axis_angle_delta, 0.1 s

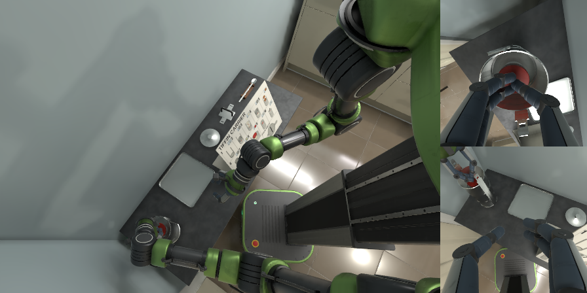R 377 -58 1082, 57 0 -82, 0 -100 0, 31, tips 0 -24 145, 12 24 147, -12 24 147. L 615 102 965, 0 1 -100, 52 -86 -1, 0, tips 0 4 144, 12 -5 146, -12 -4 146. Base. Camera 316 123 1937, 6 -38 -92, -100 -5 -4

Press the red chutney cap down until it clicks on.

right position: 0.0 0.0 0.0; gripper: 3.0; thumb: 0.0 0.0 0.1; index: 0.0 0.0 0.0; middle: 0.0 0.0 0.0
left position: 0.0 0.0 -0.4; gripper: 0.0; thumb: 0.0 0.0 0.0; index: 0.0 0.1 0.0; middle: 0.0 0.2 0.0
base: 0.0 0.0 0.0
